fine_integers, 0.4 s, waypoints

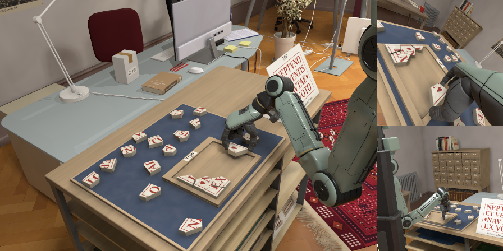R 417 -267 61, -2 0 -100, 100 9 -2, 42, tips 19 15 149, 19 99 150, 8 54 76, -13 52 68. Base. Camera 276 681 777, 27 -79 -55, -96 -29 -5
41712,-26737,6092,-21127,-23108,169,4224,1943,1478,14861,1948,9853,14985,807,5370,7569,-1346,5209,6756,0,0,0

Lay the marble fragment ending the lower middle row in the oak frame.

41601,-26957,5068,-21140,-23116,156,2681,2044,3358,14659,2128,7969,14799,804,5392,7633,-1345,5218,6758,2,0,-5
